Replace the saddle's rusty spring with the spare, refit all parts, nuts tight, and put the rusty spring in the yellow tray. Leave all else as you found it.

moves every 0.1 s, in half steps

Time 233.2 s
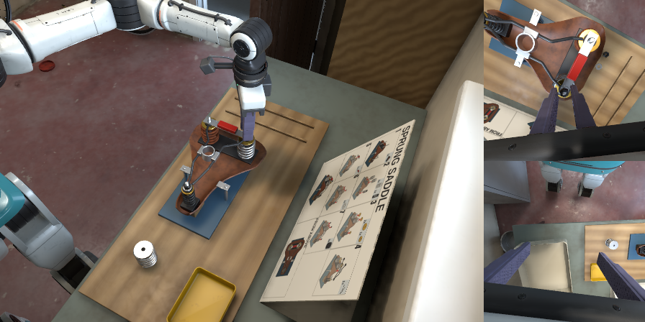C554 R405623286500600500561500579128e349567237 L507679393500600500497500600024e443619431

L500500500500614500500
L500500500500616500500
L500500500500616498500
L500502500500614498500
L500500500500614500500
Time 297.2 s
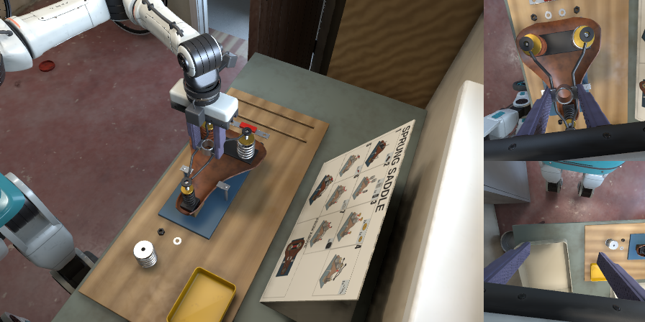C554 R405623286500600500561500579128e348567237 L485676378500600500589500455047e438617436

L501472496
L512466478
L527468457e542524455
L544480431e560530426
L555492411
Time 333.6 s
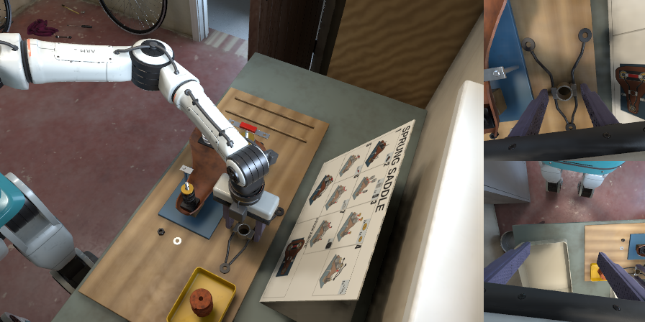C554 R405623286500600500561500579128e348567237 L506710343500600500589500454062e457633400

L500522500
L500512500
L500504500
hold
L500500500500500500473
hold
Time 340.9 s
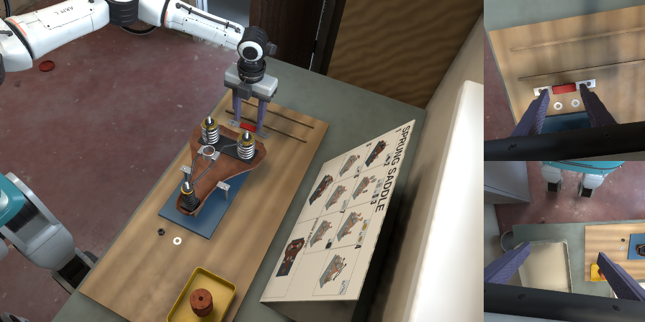C554 R405623286500600500561500579128e348567237 L510707427500600500589500455058e438619436

L500524500
L500528500
L500524500
L500514500
L500504500
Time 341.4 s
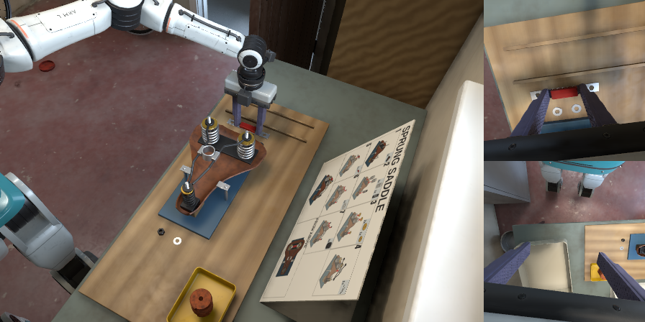C554 R405623286500600500561500579128e348567237 L510713427500600500589500455058e439621434

hold
L500500500500500500482
hold
hold
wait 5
L500486500
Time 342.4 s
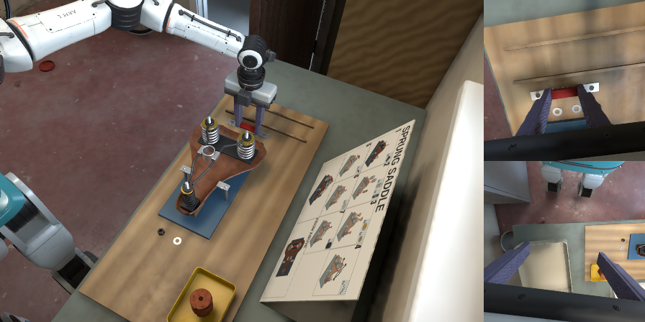C554 R405623286500600500561500579128e348567237 L510713427500600500589500455049e439621434

L500468500
L500440498
L499418496
L496400493
L493392488
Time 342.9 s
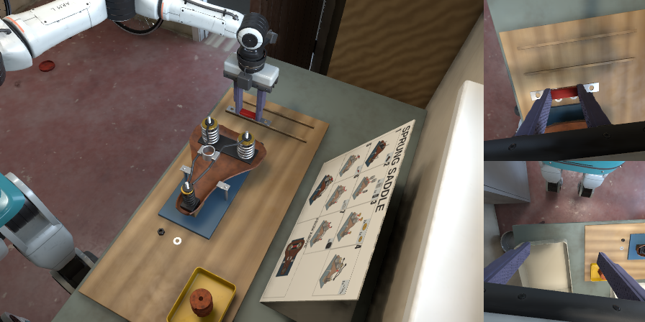C554 R405623286500600500561500579128e348567237 L510695426500600500589500455049e436617438

L489392479
L482400465
L469428441
L458460419
L454484412
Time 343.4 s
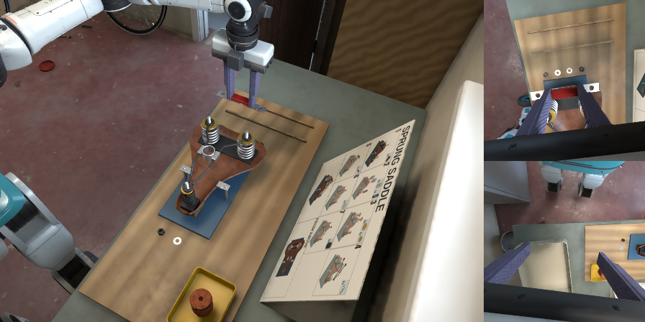C554 R405623286500600500561500579128e348567237 L503673413501600500589500455049e433614440

L456498419
L469508441
L482512465
L492508483
hold
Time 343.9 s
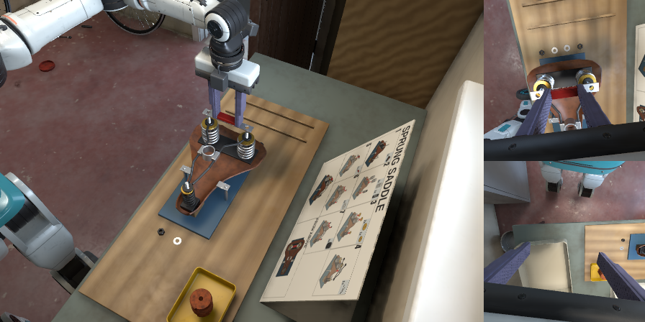C554 R405623286500600500561500579128e348567237 L496673399500600500589500455049e433614440

hold
hold
L500510500500502500500
L500518500
L500522500
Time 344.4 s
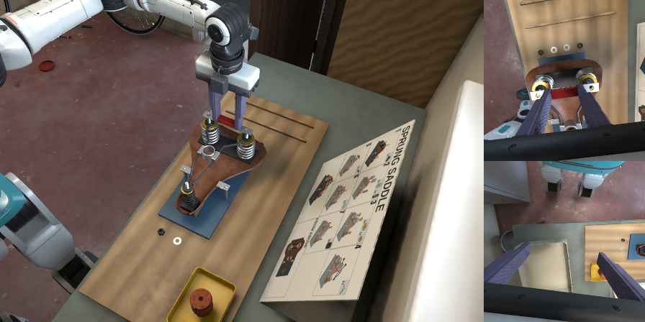C554 R405623286500600500561500579128e348567237 L496676399500600500589500455049e433614440

L500522500
L500522500
L500518500
L500510500
L500504500
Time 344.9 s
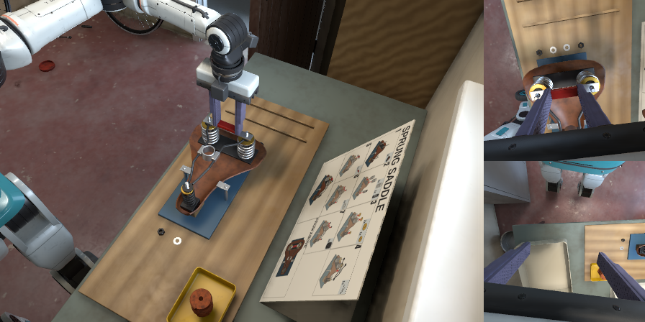C554 R405623286500600500561500579128e348567237 L496680399500600500589500455049e433614440

hold
hold
L500500500500500500510
L500500500500500500509
hold
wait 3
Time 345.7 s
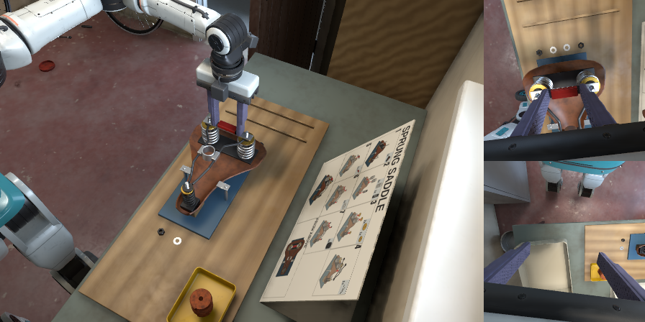C554 R405623286500600500561500579128e348567237 L496681399500600500589500455058e433614440

L500498500
L500486500
L501474504500500500468
L508468533
L515472564
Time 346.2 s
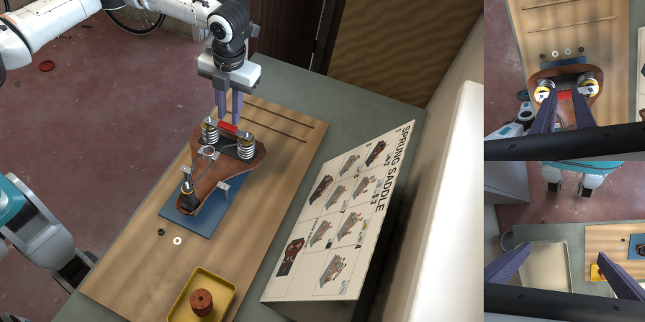C554 R405623286500600500561500579128e348567237 L497675404500600500589500455026e432613441

L517508579
L518550577
L515584555
L509602531
L503604513
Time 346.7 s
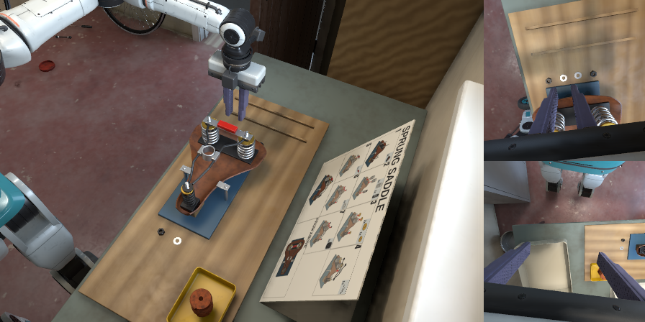C554 R405623286500600500561500579128e348567237 L501691419499600500589500455026e430612442

L500594506
L500568502
L501542502500498498500
L500518500
hold
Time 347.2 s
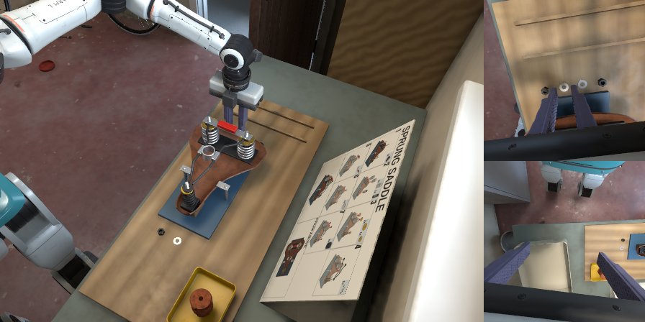C554 R405623286500600500561500579128e348567237 L501707420500600500589500455026e433615440

hold
hold
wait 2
L500514500
L500530500
L500536500
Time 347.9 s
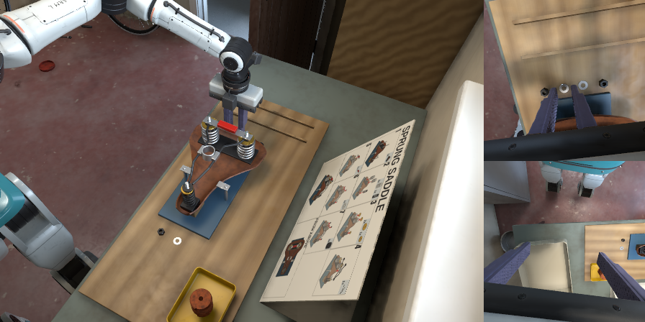C554 R405623286500600500561500579128e348567237 L501710419500600500589500455026e433615440

L500530500
L498518500
L500506500
L500502500500500500486
hold
hold
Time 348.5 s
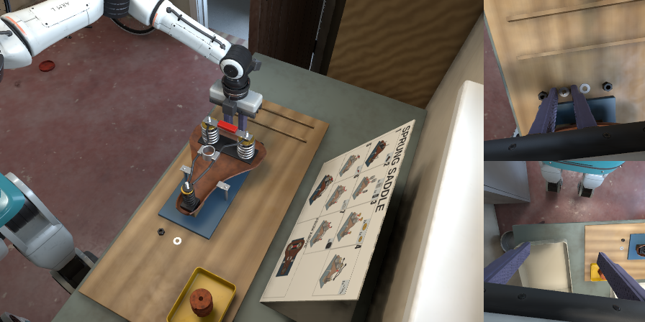C554 R405623286500600500561500579128e348567237 L501714419500600500589500455026e434617439

hold
hold
L502502500
hold
hold
L502486500
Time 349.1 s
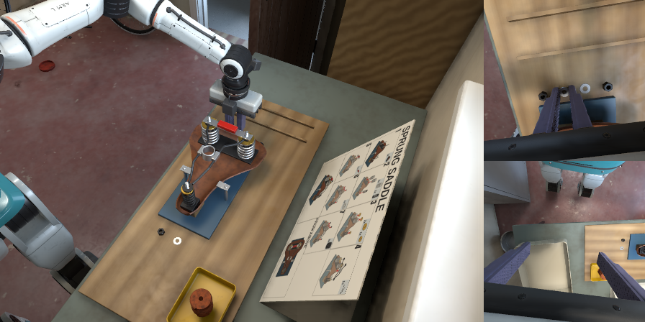C554 R405623286500600500561500579128e348567237 L501714420500600500589500455018e434617439

L500466500
L498434500
L497408497
L495390495e479484517
L490384491e477494517
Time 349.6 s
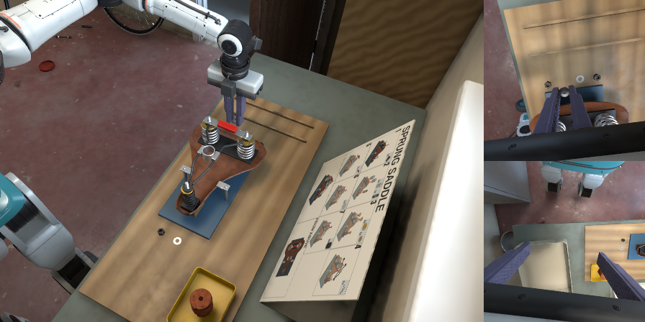C554 R405623286500600500561500579128e348567237 L500694419501600500589499455018e430612442

L478386482e478490513
L462396470e481486512
L444434453e478488513
L435476440e476494515
L448504452e483496510
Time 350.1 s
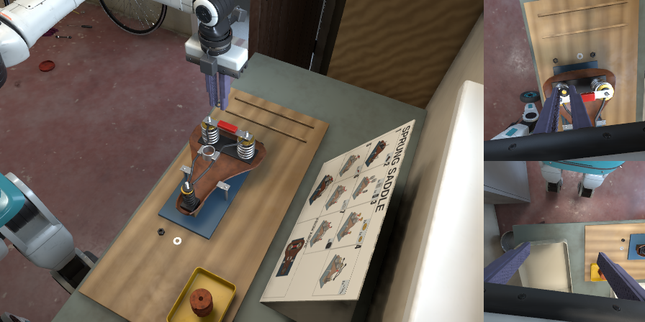C554 R405623286500600500561500579128e348567237 L489673409501600500589499455018e423609446

L468514471e491492504
L485512486e495498503
Le498502501
hold
hold
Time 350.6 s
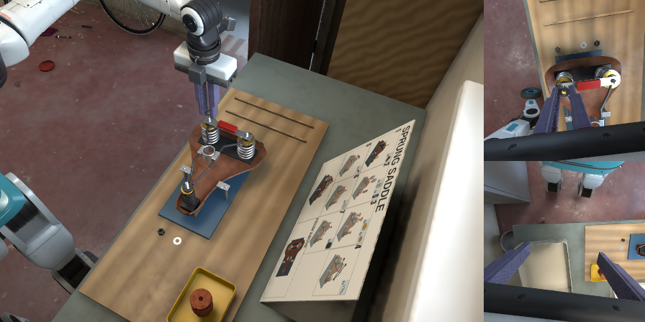C554 R405623286500600500561500579128e348567237 L484675405500600500589500455018e422608447

L500508500
L500516500
L500520500
L500520500
L500520500
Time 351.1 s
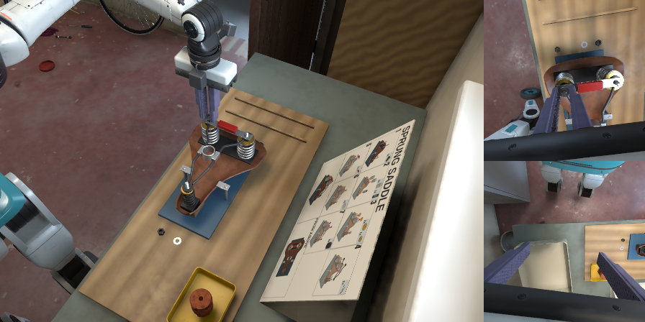C554 R405623286500600500561500579128e348567237 L484678405500600500589500455018e422608447

L500520500
L500512500
hold
hold
L500500502500500500510
L500500500500500500508
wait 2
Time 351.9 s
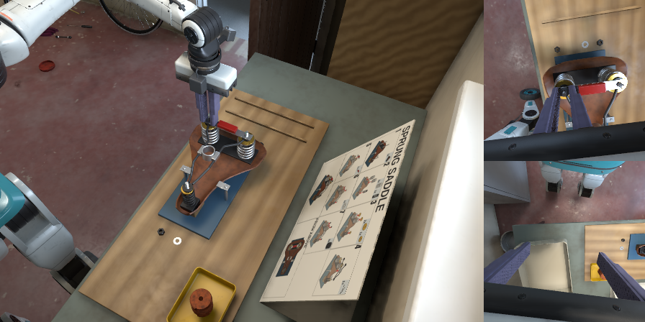C554 R405623286500600500561500579128e348567237 L484681405500600500589500455018e422608447

hold
hold
hold
hold
L500496500
L500480500
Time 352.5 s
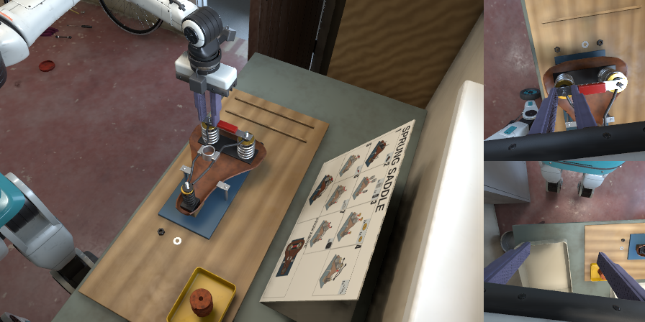C554 R405623286500600500561500579128e348567237 L484681405500600500589500455026e422608447

L507462504
L539458516
L575470529
L595504534
L594542536
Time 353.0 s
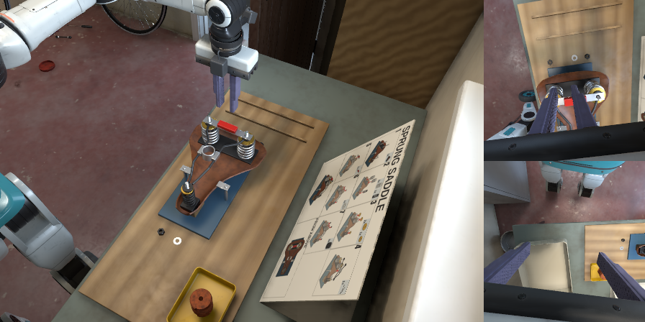C554 R405623286500600500561500579128e348567237 L498674410500600499589500455026e430612442

L571580528
L545608518
L524614510
L513608505
L505580503
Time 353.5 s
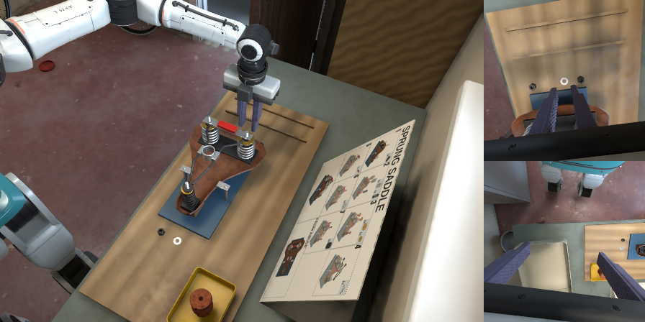C554 R405623286500600500561500579128e348567237 L510700415499600500589501455026e439619435

L502550500
L500522502
hold
L500500500
hold
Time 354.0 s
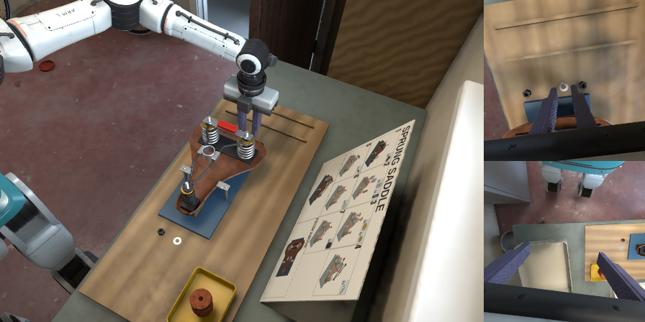C554 R405623286500600500561500579128e348567237 L510707415500600500589500455026e439621434

L500504500
L500516500
L500528500
L500532500
L500530502
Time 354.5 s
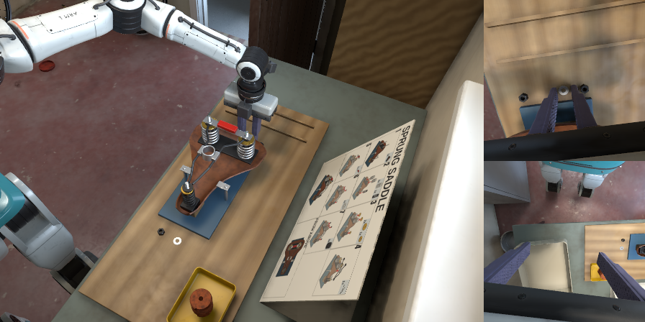C554 R405623286500600500561500579128e348567237 L510713415500600500589500455026e440622433

L500518502
L500506500
hold
L500502500500502500486
hold
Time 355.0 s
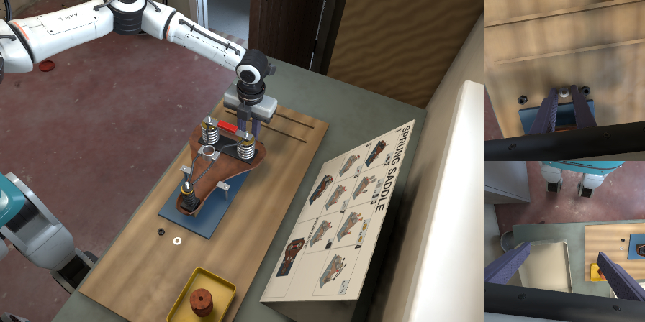C554 R405623286500600500561500579128e348567237 L510714415500600500589500455026e440623433

hold
hold
hold
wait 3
L500486500
L500466500
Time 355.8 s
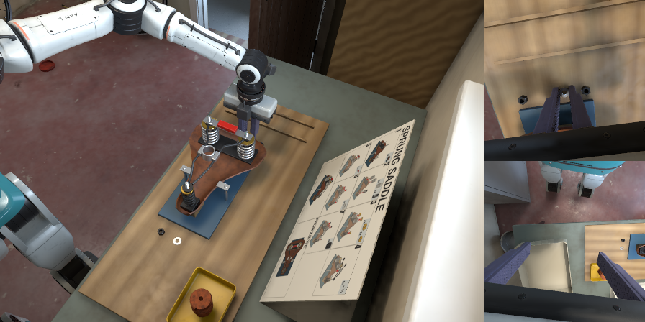C554 R405623286500600500561500579128e348567237 L510713415500600500589500454018e440623433

L500432498
L499406496
L498390491
L498384485
L497384472
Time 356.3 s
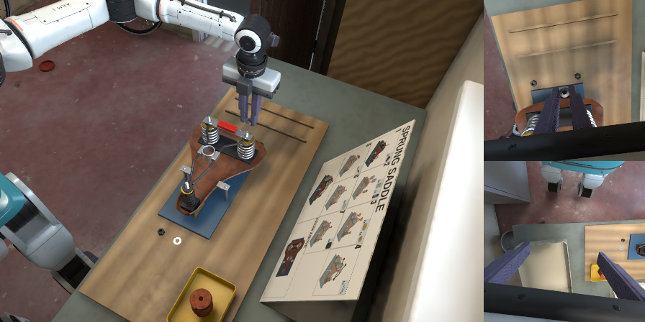C554 R405623286500600500561500579128e348567237 L509688413501600500589499454018e437617436

L493396453
L492436426
L491478411e528508472
L494504426e521504481
L497512456
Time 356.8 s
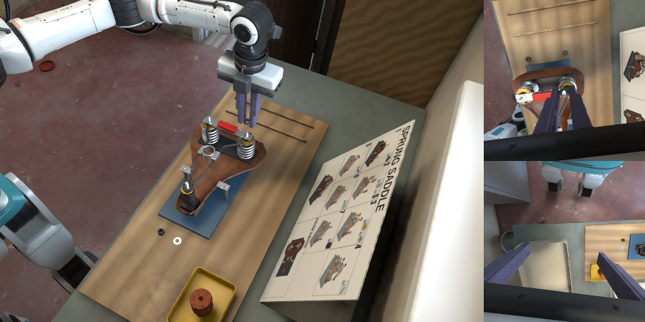C554 R405623286500600500561500579128e348567237 L508673396500600501589500455018e442618431

L499510481
hold
hold
L500500500
L500502500
L500508500
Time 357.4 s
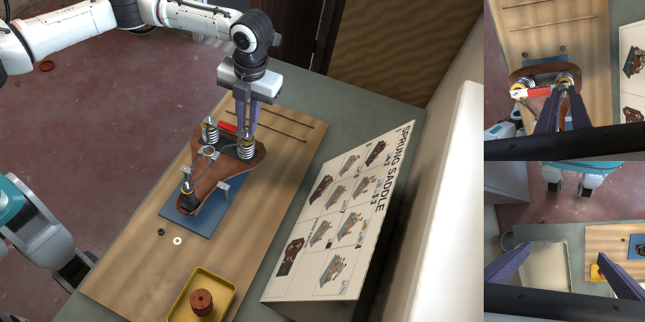C554 R405623286500600500561500579128e348567237 L507674393500600500589500455018e443618430

L500516502
L500520502
L500520502
L502520500
L500518500
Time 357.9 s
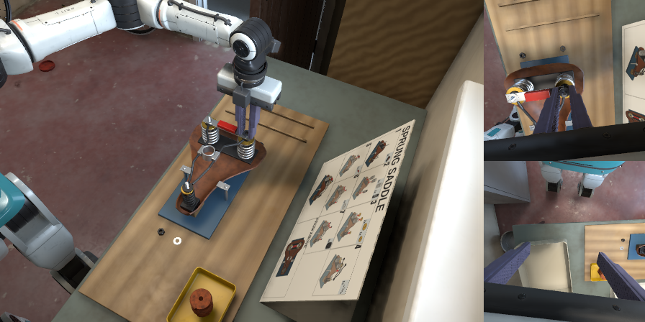C554 R405623286500600500561500579128e348567237 L507679394500600500589500455018e442619431

L500512500
hold
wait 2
L500500500500500500510
L500500500500500500508
hold
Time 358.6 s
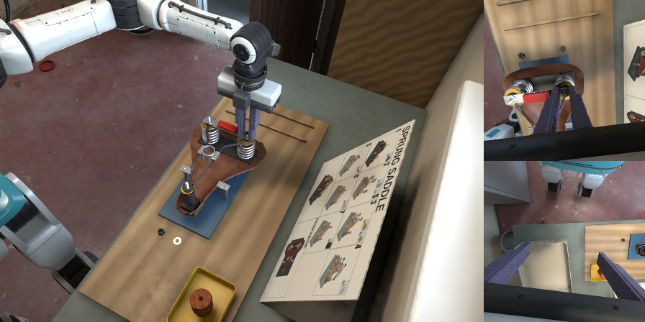C554 R405623286500600500561500579128e348567237 L507681394500600500589500455026e442619431

hold
L500488500
L500468500
L486460480
L461464449
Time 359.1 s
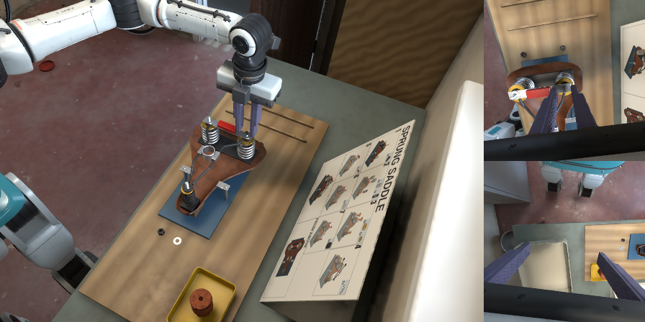C554 R405623286500600500561500579128e348567237 L507677393500600500589500455026e443618431

L443474424
L434484409
L427494403
L427498403
L427502403
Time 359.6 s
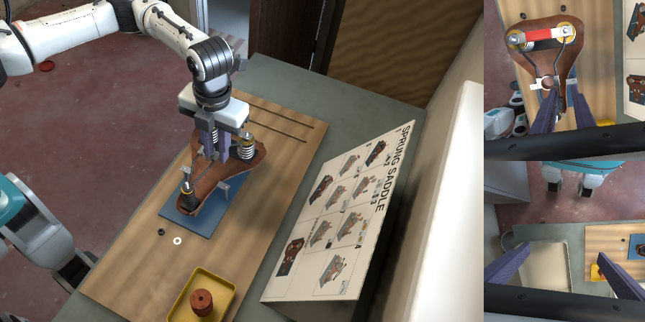C554 R405623286500600500561500579128e348567237 L489672368501600500589499455026e445620428

L427508403
L431524406e530514454
L437546414
L448570427
L458594446
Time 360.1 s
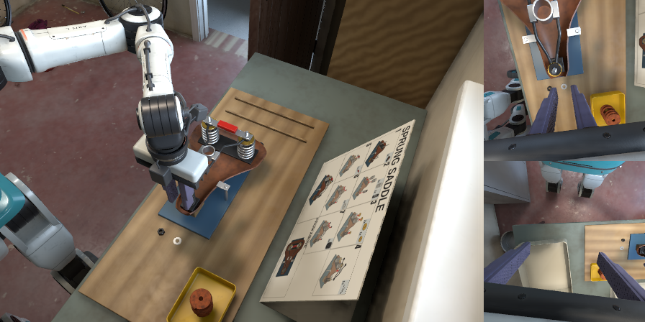C554 R405623286500600500561500579128e348567237 L471681344501600500589500455026e452625416

L472604464
L484602480
L494586492
L499558498
L500530498
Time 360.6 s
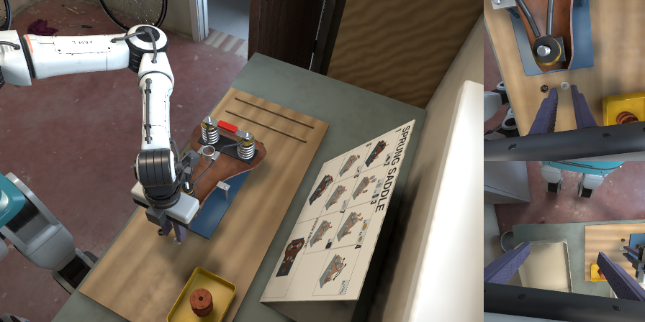C554 R405623286500600500561500579128e348567237 L467705339500600500589500455026e452634412

L500512500
hold
hold
hold
hold
L502514500
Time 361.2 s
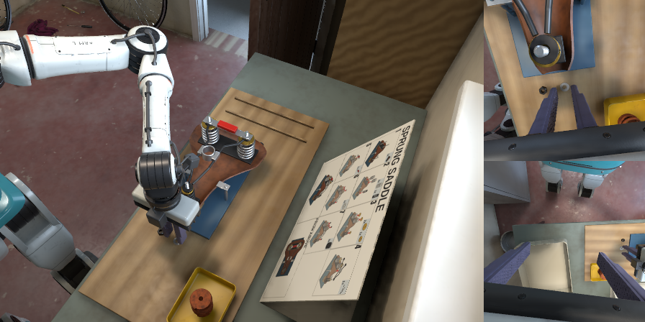C554 R405623286500600500561500579128e348567237 L467707339500600500589500455026e452634413

L502528500
L500534500
L500530500
L500518500
hold
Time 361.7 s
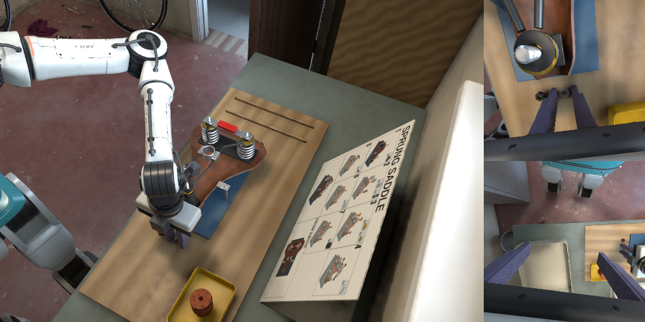C554 R405623286500600500561500579128e348567237 L467714339500600500589500455026e452637412

hold
L498502500500500500486
hold
hold
hold
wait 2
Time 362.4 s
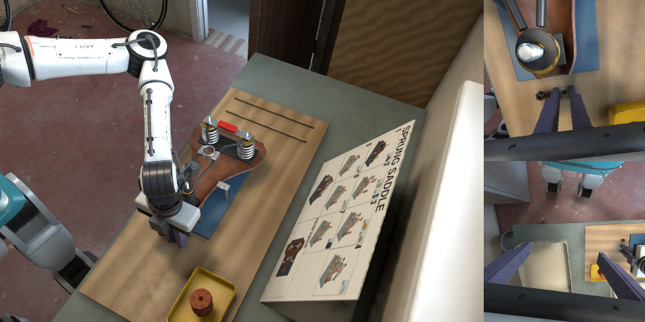C554 R405623286500600500561500579128e348567237 L467714339500600500589500455018e452637412

L502486500
L502468500
L502436500
L501410502
L503394505
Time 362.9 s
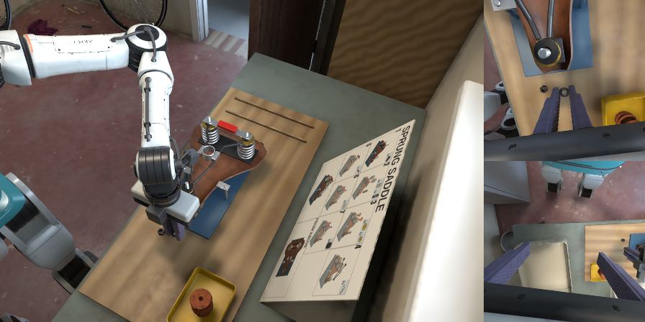C554 R405623286500600500561500579128e348567237 L467701339501600499589499455018e452633413

L503386511e505460505
L509386523e501456511
L514396536
L523432557
L531470574
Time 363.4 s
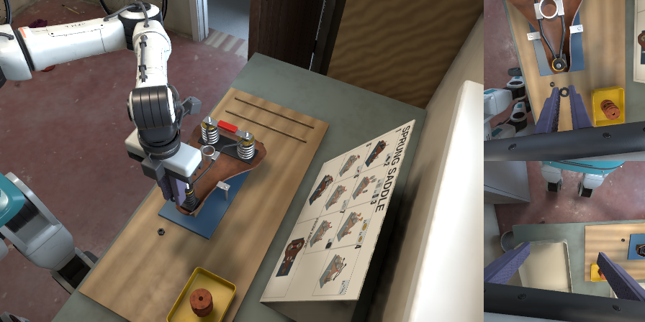C554 R405623286500600500561500579128e348567237 L471674348501600500589499455018e451623419

L526500560
L516512535
L507510514
hold
hold
